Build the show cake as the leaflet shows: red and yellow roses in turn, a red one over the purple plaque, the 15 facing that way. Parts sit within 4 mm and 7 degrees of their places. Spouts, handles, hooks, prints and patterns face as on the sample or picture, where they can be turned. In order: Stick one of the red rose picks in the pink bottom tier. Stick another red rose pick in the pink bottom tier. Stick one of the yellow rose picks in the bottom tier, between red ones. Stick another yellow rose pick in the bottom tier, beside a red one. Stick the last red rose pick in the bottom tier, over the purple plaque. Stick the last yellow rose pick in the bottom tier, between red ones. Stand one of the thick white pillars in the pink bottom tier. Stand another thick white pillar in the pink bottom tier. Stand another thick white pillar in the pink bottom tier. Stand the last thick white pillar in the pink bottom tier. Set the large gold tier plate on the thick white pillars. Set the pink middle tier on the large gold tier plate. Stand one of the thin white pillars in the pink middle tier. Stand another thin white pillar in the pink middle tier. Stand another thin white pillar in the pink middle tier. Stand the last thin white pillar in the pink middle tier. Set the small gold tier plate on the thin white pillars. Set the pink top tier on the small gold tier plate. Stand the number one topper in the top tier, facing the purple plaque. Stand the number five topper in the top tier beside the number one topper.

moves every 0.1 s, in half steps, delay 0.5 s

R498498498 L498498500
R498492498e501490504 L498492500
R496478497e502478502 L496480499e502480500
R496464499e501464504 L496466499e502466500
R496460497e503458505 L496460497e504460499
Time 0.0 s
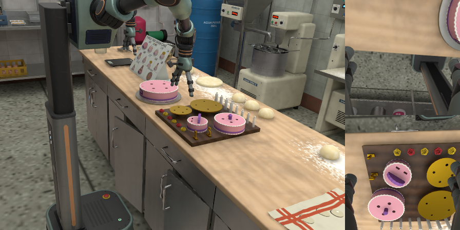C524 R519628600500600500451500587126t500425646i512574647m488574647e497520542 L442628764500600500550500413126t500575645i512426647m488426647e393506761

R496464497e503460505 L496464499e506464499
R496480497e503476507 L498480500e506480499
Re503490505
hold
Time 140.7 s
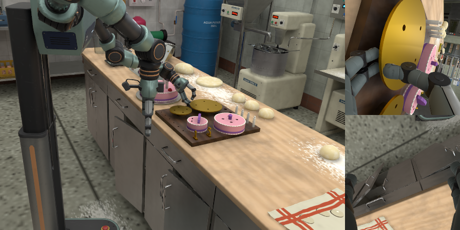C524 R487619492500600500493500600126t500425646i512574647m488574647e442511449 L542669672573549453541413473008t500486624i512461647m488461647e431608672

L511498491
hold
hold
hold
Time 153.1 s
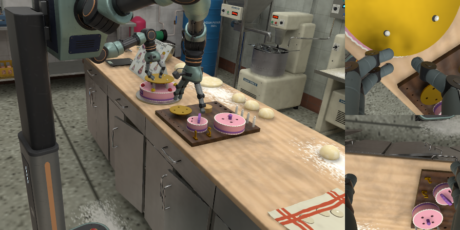C524 R524619536500600500441500581126t500425646i512574647m488574647e508511476 L487648696518598497598482488024t500521645i512480647m488480647e411605650

hold
hold
hold
B501497498
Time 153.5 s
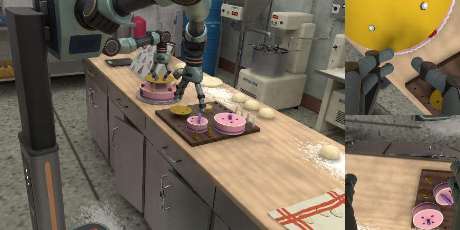C524 R524619536500600500441500581126t500425646i512574647m488574647e508511475 L492649693499600500598501479024t500521645i512480647m488480647e427595648

L498498501 B504489491
B509478482
B514466472
B517455464
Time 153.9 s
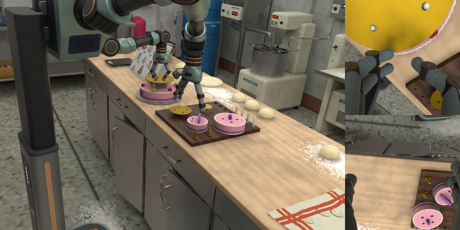C524 R524619536500600500441500581126t500425646i512574647m488574647e508511475 L492649694500600500598500479024t500521645i512480647m488480647e427595648

B519448458
B521444455
B522441452
B521442452
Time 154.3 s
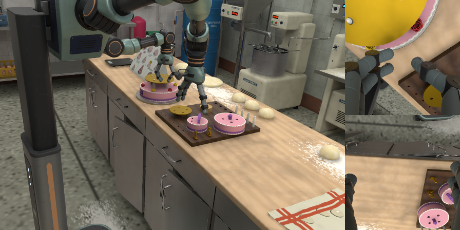C524 R527618529500600499444501583126t500425646i512574647m488574647e510511470 L501649688501600500597499476024t500521645i512480647m488480647e433595644

B519445454
B517452460
B516458465
B513468473
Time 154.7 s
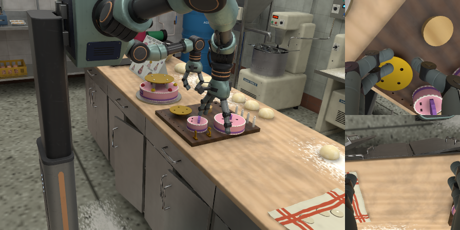C524 R545619497499600500456500590126t500425646i512574647m488574647e518511443 L540649657500600500593500463024t500521645i512480647m488480647e463595626

B508480483
B503491493
hold
hold
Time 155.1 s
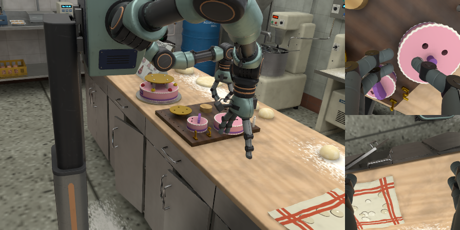C524 R556619463500600501468499595126t500425646i512574647m488574647e522511413 L572649623500600501587501451024t500521645i512480647m488480647e493595601

hold
hold
hold
hold
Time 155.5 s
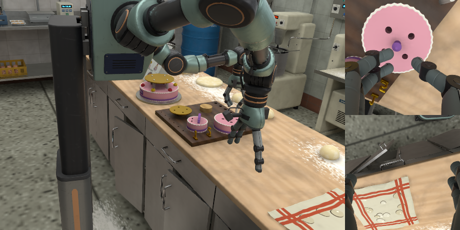C524 R559619451500600500472499596126t500425646i512574647m488574647e523510400 L582649610500600501585501447024t500521645i512480647m488480647e504595590

hold
hold
hold
L495510504
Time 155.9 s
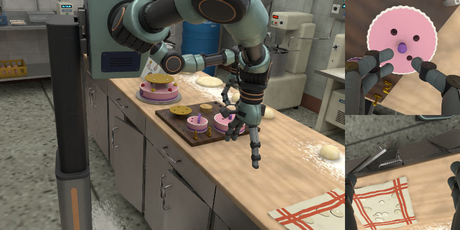C524 R557619453500600500472500596126t500425646i512574647m488574647e523511401 L581649612500600500585500447024t500521645i512480647m488480647e504595590

L496524501
L497538500
L496546501
L496548501
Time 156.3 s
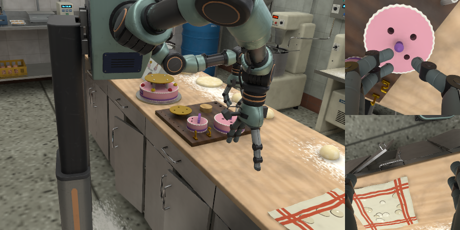C524 R558619452500600500472500596126t500425646i512574647m488574647e523511400 L581649611500600500585500447024t500521645i512480647m488480647e504595590

L494544502
L497532502
L497520502
L498508501
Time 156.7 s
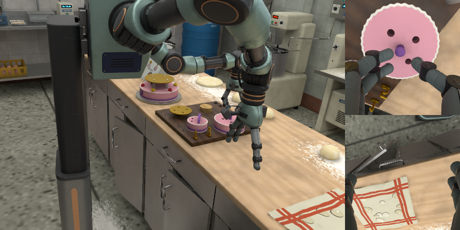C524 R558619452500600500472500596126t500425646i512574647m488574647e523511401 L581655611500600500585500447024t500521645i512480647m488480647e504596590

hold
hold
L496498501
hold
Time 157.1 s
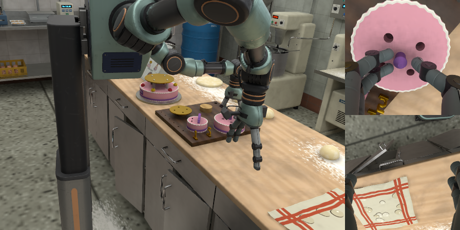C524 R558619453500600500472500596126t500425646i512574647m488574647e523511400 L581664612500600500585500447024t500521645i512480647m488480647e504595590

hold
hold
L496498501
hold
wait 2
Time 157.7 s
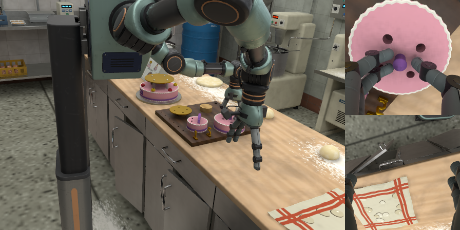C524 R558619453500600500472500596126t500425646i512574647m488574647e523511400 L581665612500600500585500447024t500521645i512480647m488480647e504595591

Lt500495500i500505500m500505500
hold
L496496501500502500500i500505500m500505500
Lt500495500i500505500m500505500
Lt500495500i500505500m500505500
L498496501i500505500m500505500
L497484502t500501500i500501500m500505500
L496470505t500499499i500502499m500501499
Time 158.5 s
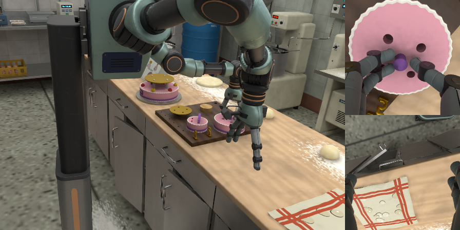C524 R558619452500600500472500596126t500425646i512574647m488574647e523511400 L581665612500600500585500447017t500517645i512484647m488484647e504595591

L495454521500506500500t500492497i500506498m500504498
L493442540500512500500t500486494i500510496m500507496
L485438561500514500500t500484493i500512495m500510496
L478438574500516500500m500510496
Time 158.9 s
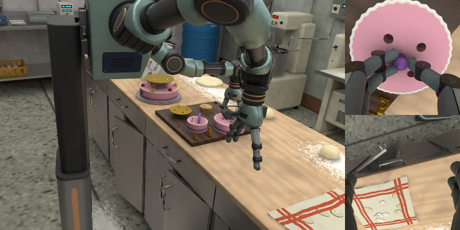C524 R558619452500600500472500596126t500425646i512574647m488574647e523511400 L581665612500600500585500447009t500514646i512487647m488488647e504595591

L465444581501516502500i500512495
L453450582501518502500
L443458577500518500500
L436460572500518500500
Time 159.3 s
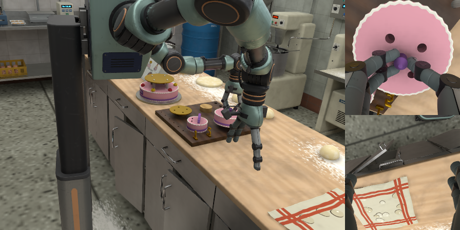C524 R558619452500600500472500596126t500425646i512574647m488574647e523511400 L580656616500600501582501443007t500513645i512488647m488489646e504595593

L428462568501518502500
R496498498 L424466562501516502500
L416470557501516502500
L412472553500518503500
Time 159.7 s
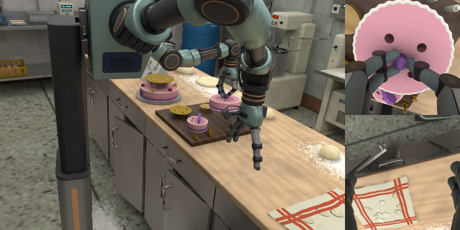C524 R558619453500600500472500596126t500425646i512574647m488574647e523511400 L573644633499600501574501433006t500512645i512488647m488490646e500595604

L409474545500518503500
L404476539500516500500
L399480532500516500500
L400484527501516502500
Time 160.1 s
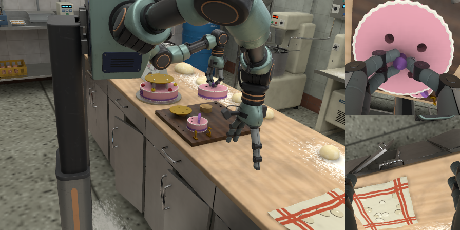C524 R558619453500600500472500596126t500425646i512574647m488574647e523511400 L559636648499600502565502424006t500512645i512488647m488490646e489597616

L410488519501516502500
L420490512500514500500
L438492506500510500500
L458494504498508501500
